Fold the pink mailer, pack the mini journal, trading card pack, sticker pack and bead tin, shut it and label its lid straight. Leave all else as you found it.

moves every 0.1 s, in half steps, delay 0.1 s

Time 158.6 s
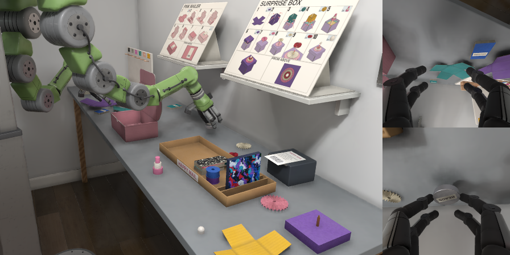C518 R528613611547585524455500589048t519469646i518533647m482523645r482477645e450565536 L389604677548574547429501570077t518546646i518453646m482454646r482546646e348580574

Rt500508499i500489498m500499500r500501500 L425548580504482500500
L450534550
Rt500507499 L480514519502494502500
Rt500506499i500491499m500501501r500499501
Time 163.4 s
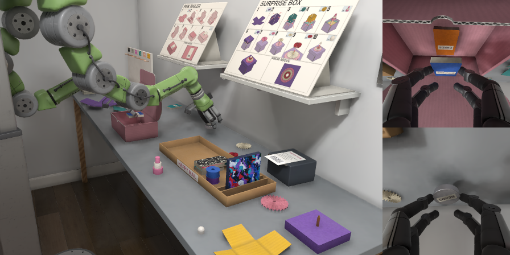C518 R528613611547585524455500589048t519469647i518533647m482524646r482476646e450565536 L438606622560574532453499588046t518530647i518468647m482476646r482524646e340580560

Rt500505499i500494499m500501500r500499500 L498562498i500505499
Rt500507498i500490498m500496499r500504499 L498536498t500495499i500507499m500502500r500498500
Rt500510498i500485497m500492498r500508498 L498516498t500494499i500509499m500504499r500496499
Rt500510498m500492498r500508498 Lt500493499i500510499m500505499r500495499
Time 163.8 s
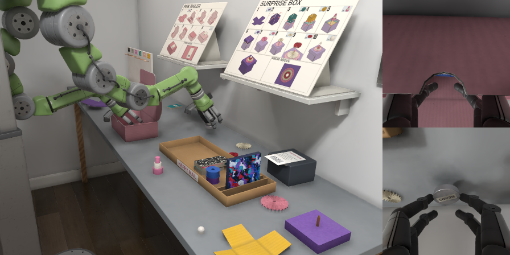C518 R528613611547585524455500589048t519469647i518533647m482526646r482474646e450565536 L439619622561573532454500589046t518530647i518468646m482476646r482524646e338581558

Rt500509498i500486497m500495499r500505499 Lt500494499i500509499m500503499r500497499
Rt500507499i500489498m500501501r500499501 Lt500495499i500507499m500499500r500501500
R486490486500494502500t500505499i500492498m500505501r500495501 Lt500497499i500504499m500499500r500501500
R458468453497482504500t500504499i500493499m500506501r500494501 L498502498t500499500i500501500
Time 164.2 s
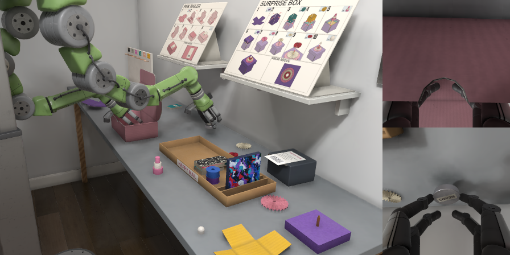C518 R528613611547585524455500589047t519469647i518533647m482519644r482481644e450565536 L439619622561573532454500589045t518530647i518468647m482480645r482520645e337581558

R434454425497472506500i500494499m500506501r500494501 L498500498t500501500i500499500m500499500r500501500
R423450417497468506500t500504499 L498498498t500502500i500499500m500498500r500502500
R417456417495468507500t500506499i500491499m500499500r500501500 L498488498t500503500i500498500m500497500r500503500
R412462422495466505500t500509498i500487498m500494499r500506499 L500472498t500503500i500497500m500496500r500504500
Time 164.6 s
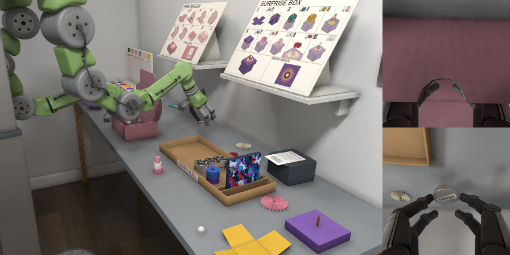C518 R517605598540587530440500580048t519469647i518533647m482526646r482475646e442572524 L439619622561573531454500589048t518531647i518466647m482478645r482522645e338581558

R409468429495466505500t500511498i500485497m500492498r500508498 L500446500t500507500i500493500m500487501r500513501
R403470433497466506500t500510498i500486497m500494499r500506499 L500414500t500512500i500488500m500482501r500518501
R396472442497464506500t500508498i500489498m500499500r500501500 L489398511500498500500t500514500i500485500m500479501r500521501
R389476451497464504500t500506499i500491498m500504501r500496501 L470408532500494500500t501509500i500490500
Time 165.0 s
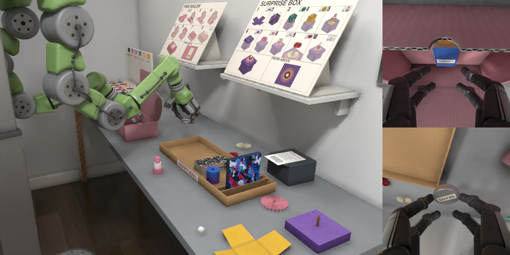C518 R498598584529589536423499564047t519469647i518532647m482519644r482481644e432576511 L439609622561573532454500589062t518538647i518460647m482467646r482533646e339580559

R387478463496466502500t500505499i500493499m500506501r500494501 L446432555500492500500i500496500e519494506
R382480476498466502500t500504499i500494499m500506501r500494501 L427456577500492500500i500501500
R381480486498466502500i500495499m500505501r500495501 L418474591500492500500
R378482493498468502500i500494499m500502501r500498501 L413484595500492502500
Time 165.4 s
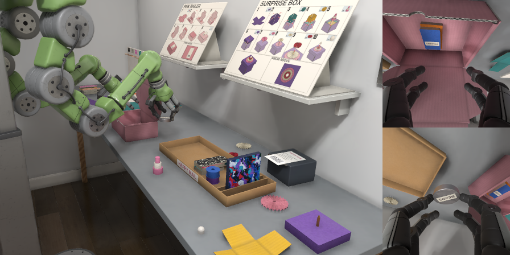C518 R475593575519589541410499543048t519469647i518533647m482524645r482477645e420576500 L429594632559573534450500587080t519547647i518451647m482453647r482547646e342578560

R379482501500470502500t500507499i500490499m500498500r500502500 L413490593500492502500
R378482507500470502500t500509498i500487497m500494498r500506498e478492464 L413492593500492500500
R380482511500470502500r500506498e486490471 L429492575500494500500
R379482515502470502500t500508498i500489497m500498499r500503499e495492476 L461496541e509502523
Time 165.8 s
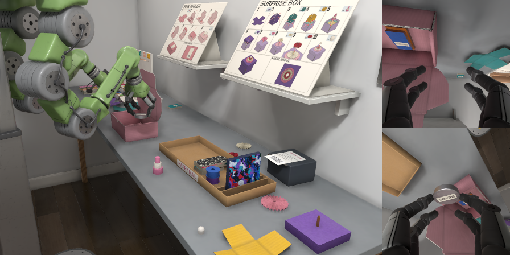C518 R450589575509590544403499523048t519469647i518533647m482524646r482476646e414575491 L411591652558573536446500584079t519547647i518452647m482453647r482547646e347577565

R379484519502470502500t500506499i500491499m500502501r500498501 L489500509
R382482521504472501500t500505499i500493499m500504501r500496501
R382480521504472501500m500504501r500496501
R382480521504472501500t500504499i500494499m500503501r500496501 L500498498
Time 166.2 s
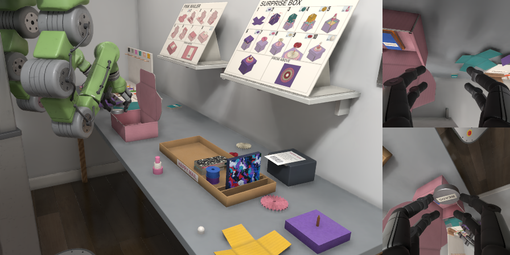C518 R425586579500589546400499502048t519469647i518533647m482523645r482478645e414574488 L405591657557573537445500583079t519547647i518452647m482453647r482547646e348577568

R382480521504472501500t500505499i500493499r500498500
R382482521506472501500t500506499i500491499m500499500r500501500
R401484514506476501500t500508498i499489498m500496499r500504499
R444490507504486501500
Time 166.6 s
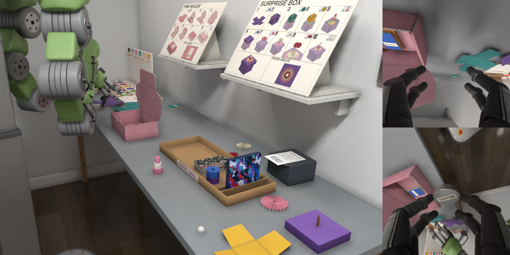C518 R401582583492587548401500483048t519469647i518533647m482525646r482475646e415574493 L405591657557573537445500583079t519547647i518452647m482453647r482547646e348577568

R482496500
Rt500506499i499490498m500501500r500499500
Rt500505499i499492498
Ri499493499m500503501r500497501
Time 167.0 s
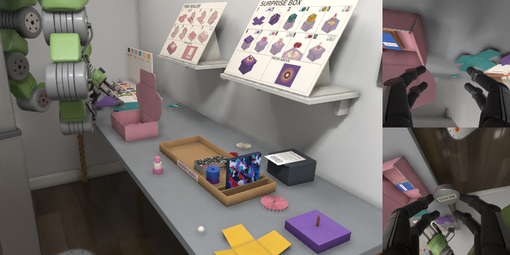C518 R394581584489587549403500477047t519470646i518533647m482522645r482478645e414574495 L405591657557573537445500583079t519547647i518452647m482453647r482547646e348577568

Rt500504499m500503501r500497501
Rt500505499m500501500r500498500 B505505500
Ri499492499r500499500 B513513499
Rt500506499i499490499m500498500r500502500 B524524497
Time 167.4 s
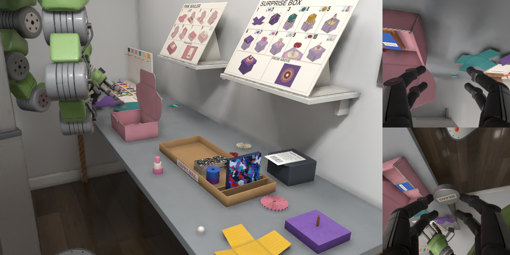C518 R394580585488586549403500477048t519469647i518533647m482525646r482475646e414574498 L405590658557573538445500583079t519547647i518452647m482453647r482547646e348577571

Rt500508499i499488498m500497500r500504500 B532533496
Rm500497499r500504499 B539540496
Rt500507499i499490498m500499500r500501500 B543544496
Rt500506498i499492498m500502500r500498500 B545545496
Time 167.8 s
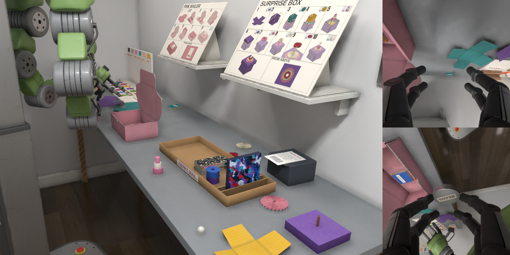C518 R395581602489586549402500478047t519469647i518533647m482522645r482478645e414574513 L407591675557573537445500584079t519547647i518452647m482453647r482547646e349577586

Rt500505499i499493499m500504501r500496501 B543544496
Rt500504499i499494499m500504501r500496501 B539539497
Ri499494499 B532532497
B524523498
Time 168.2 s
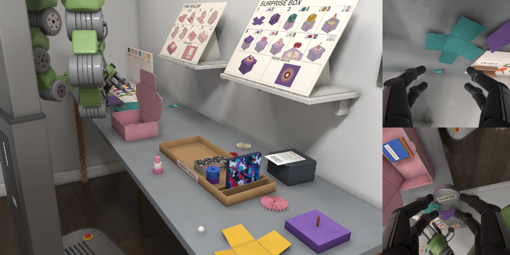C518 R396581628489587549402499479048t519469647i518533647m482525646r482475646e415574538 L410591701557574536447501585079t519547647i518452647m482453647r482547646e350577612

Rt500505499i499493499m500499500r500501500 B513514498
Rt500506499i499491498m500498499r500502499
hold
hold
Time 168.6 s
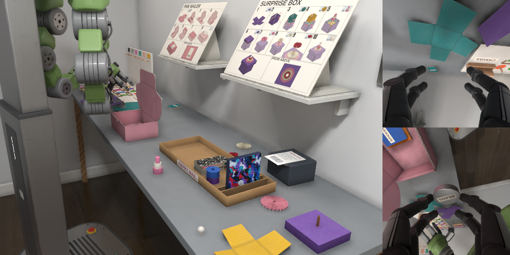C518 R397581638489587549402499480048t519469647i518533647m482525646r482475646e416574546 L411592710558574535447501585079t519547647i518452647m482453647r482547646e351577621

Ri499492499
Rm500501500r500499500
hold
Rt500505499
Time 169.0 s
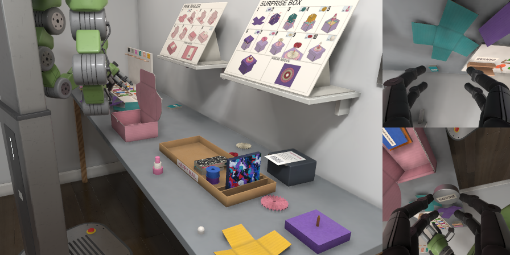C518 R397581636490586549402500480048t519469647i518533647m482524645r482476645e415574546 L411591709558573536447500585079t519547647i518452647m482453647r482547646e351577621

Ri499492499
Rt500506499i499491499m500499500r500501500
Ri499490498m500498500r500502500
R504496498502500500500i499490498 L504500500
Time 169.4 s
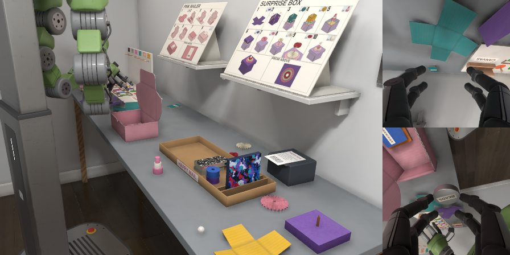C518 R397581637489587549402500480048t519469647i518533647m482525645r482475645e415574547 L411591709558573536447500585079t519547647i518452647m482453647r482547646e351577621

R532470498514504500500i499491498m500499500r500501500 L539510509500498500500
R564440500528506501500i499493499m500501501r500499501 L579520519500496500500
R575422521536512500500t500505499i499494499m500503501r500497501 L603524522500496500500
R566420548536516500500t500504499 L609524521500494500500
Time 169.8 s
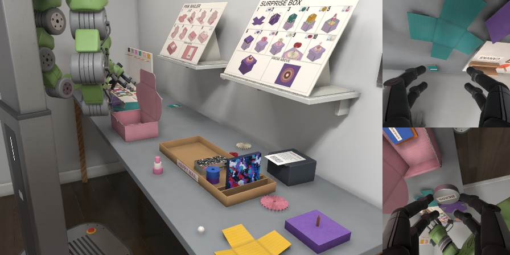C518 R403575637490581558402501482048t519469647i518533647m482523645r482477645e416575544 L418593712557574536446500584079t519547647i518452647m482453647r482547646e353578625

R551420572534518500500i500495499m500503500r500497500 L609526521502494500500
R541426586532516500500 L608526523502494500500
R535428590532516502500t500505499i500493499m500500499r500500499 L606528523
R534430593532516502500t500507499i500489498m500496499r500504499 L604530524500496500500
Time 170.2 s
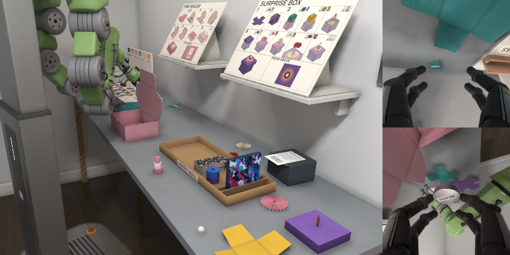C518 R415558651497565576400503494048t519469647i518533647m482527646r482474646e416576553 L441599717555574539443500582079t519547647i518452647m482453647r482547646e362577634

R531430591533514504500t500509498i500486497m500493498r500507498 L603534522500494500500
R531432587533512504500m500493499r500507499 L603538520502494500500
R521454556525508503500t500508498i500488498m500497500r500503500 L601542518502494498500
R507480521t500506499i500491499m500502501r500498501 L595542519502494498500
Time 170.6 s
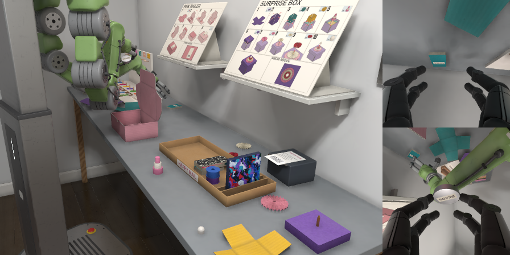C518 R423543671504547588400501504047t519469647i518533647m482521644r482479644e417575568 L463606722554574540440500580079t519547647i518452647m482453647r482547646e375574643

Rt500505499i500492499m500504501r500496501 L564526510
Rt500504499i500493499m500505501r500495501 L524508501
Ri500494499m500505501r500495501
Rt500503499i500495499
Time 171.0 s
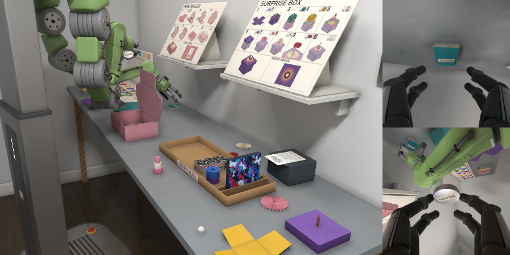C518 R424541674505542591400500506048t519469647i518533647m482523645r482477645e417575570 L477612726553573542438500578079t519547647i518452647m482453647r482547646e385570648

Rt500504499i500494499m500501500r500499500
Rt500507499i500490498m500497499r500503499
Rt500509498i500487497m500493498r500507498
Ri500486497 L500500500
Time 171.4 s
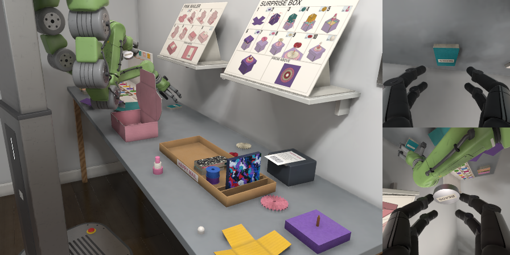C518 R424541674505542591400500506048t519469647i518533647m482526646r482475646e417575570 L476612725553573542438500578079t519547647i518452647m482453647r482547646e384570648

Ri500488498m500496499r500503499
Rt500507499i500490499m500501501r500499501
Rt500505499i500492499m500504501r500496501
Ri500493499m500505501r500495501
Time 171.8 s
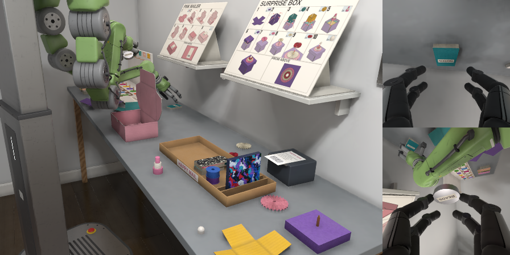C518 R424541674505542591400500506047t519469647i518533647m482521645r482479645e417575570 L476613726553573542438500578079t519547647i518452647m482453647r482547646e385570648

R505490491t500504499i500495499m500505501r500495501 L506510501t500495500i500505500m500505500r500495500
R517472478t500503499m500504501r500496501 L518534512502498500500t500489500i500510500m500511500r500489500
R528456466t500505499i500493499m500501500r500499500 L522548515t500489500i500512500m500512500r500488500
R532450462t500507499i500489498m500496499r500504499 L515544510t500489500i500512500m500512500r500488500
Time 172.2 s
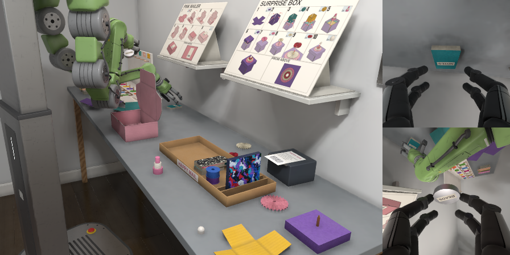C518 R426538672505542591400500506048t519469647i518533647m482526646r482474646e418574570 L478617728553573543437500578066t519540647i518458647m482459647r482541646e386570649

R524458467t500509498i500486497m500493498r500507498 L506532501t500499500i500503500m500502500r500498500
R512478480t500509498 L500516498t500495499i500507499m500507499r500493499
Rt500508499i500488498m500498500r500503500 L496508497t500489497i500514497m500514497r500486497
Rt500506499i500491499m500502501r500498501 Lt500483496i500521495m500522495r500478495
